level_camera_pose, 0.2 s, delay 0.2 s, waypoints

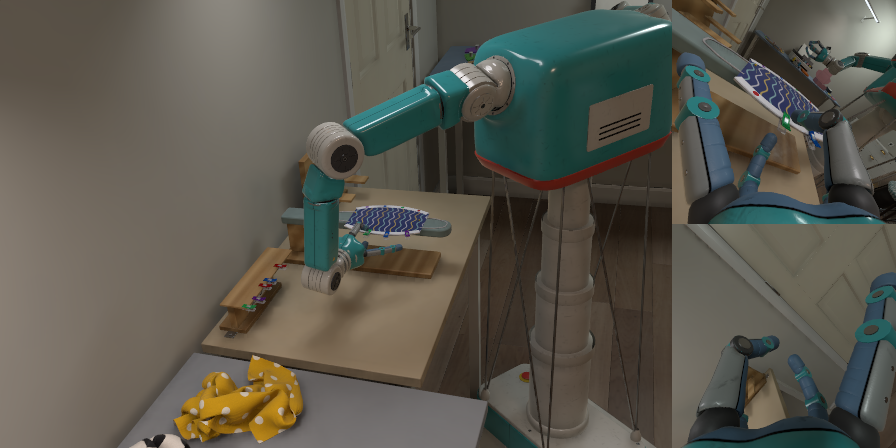R 357 742 2113, -76 9 64, 7 100 -6, 18, tips 0 -16 123, 96 0 108, 0 16 123, -92 0 112. L -18 860 1512, 46 8 88, 12 -99 3, 27, tips 0 20 123, 93 0 112, 0 -21 123, -92 0 112. Base. Camera 988, -5 48 88, 99 10 0
R589685778424509564507600494018t500500500i500500500m500500500r500500500 L495715628546508588512401503027t500500500i500500500m500500500r500500500 B500500500

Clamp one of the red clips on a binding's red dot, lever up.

R589685778424509564507600494019m500501500r496500496 L492715622546508589512401503020t500496500i503500497m500503500r496500497
